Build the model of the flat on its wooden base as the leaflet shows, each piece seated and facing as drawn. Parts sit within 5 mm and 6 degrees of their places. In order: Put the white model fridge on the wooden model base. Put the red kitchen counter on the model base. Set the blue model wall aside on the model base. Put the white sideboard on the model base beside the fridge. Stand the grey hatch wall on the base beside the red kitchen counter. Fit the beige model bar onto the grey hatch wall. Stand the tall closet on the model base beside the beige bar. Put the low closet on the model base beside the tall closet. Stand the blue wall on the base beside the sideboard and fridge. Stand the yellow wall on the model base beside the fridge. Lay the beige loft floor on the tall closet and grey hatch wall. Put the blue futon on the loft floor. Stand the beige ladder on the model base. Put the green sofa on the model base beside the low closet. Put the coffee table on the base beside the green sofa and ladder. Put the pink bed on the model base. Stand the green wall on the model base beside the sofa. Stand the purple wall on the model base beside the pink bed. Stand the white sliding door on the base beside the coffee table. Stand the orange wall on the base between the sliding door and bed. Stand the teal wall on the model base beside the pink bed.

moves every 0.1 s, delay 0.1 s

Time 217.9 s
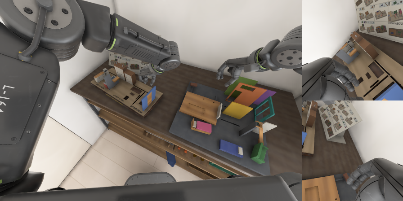C552 R571573334500600500477500597029t513519605i520560605m506560605r492534556l482533550e626543256 L496593353499600500581501441018t513476605i520445605m505446605r492466556l482467550e457516301

hold
hold
hold
hold
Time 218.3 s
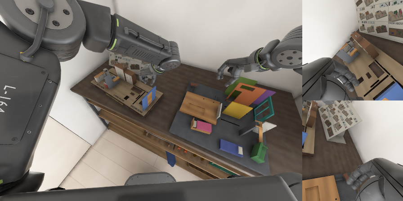C552 R571573334500600500477500597029t513519605i520560605m506560605r492534556l482533550e626543257 L497593353499600500581501441018t513476605i520445605m505446605r492466556l482467550e458516302

hold
hold
R499502499e500503501 L499503499e501505501
R499509499e500510501 L499509499e501511501
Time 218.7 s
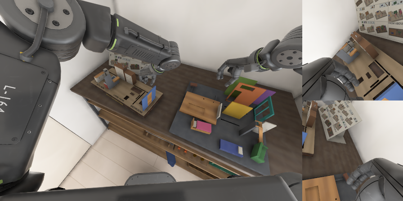C552 R571573334500600500477500597029t513519605i520560605m506560605r492534556l482533550e626543257 L497593353499600500581501441018t513476605i520445605m505446605r492466556l482467550e458516302

R499516499e500517501 L499516499e501518500
R499519499e500519500 L499519499e501521500
R499515499e500516500 L499515499e501518500
hold
